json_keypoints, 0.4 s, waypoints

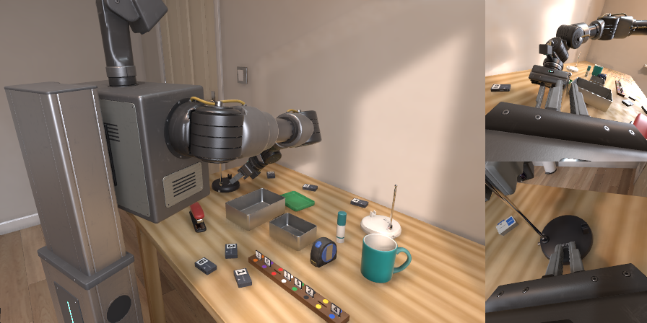R 570 92 39, -17 73 -66, 97 22 0, 13. L 519 125 142, 22 -97 0, -97 -22 0, 15. Base. Camera -417 -678 566, 76 56 -34, 58 -81 -3
{"right": {"points": [590.7, 4.8, 118.6, 554.6, 88.6, 39.0, 586.3, 95.9, 39.0]}, "left": {"points": [492.1, 242.4, 141.6, 501.8, 121.5, 142.1, 536.0, 129.3, 141.9]}, "base": [0.0, 0.0, 0.000]}

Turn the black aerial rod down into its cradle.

{"right": {"points": [590.5, 4.8, 115.9, 554.1, 88.2, 36.0, 585.8, 95.5, 35.8]}, "left": {"points": [493.5, 242.7, 141.7, 503.6, 122.0, 141.6, 534.9, 128.9, 141.7]}}
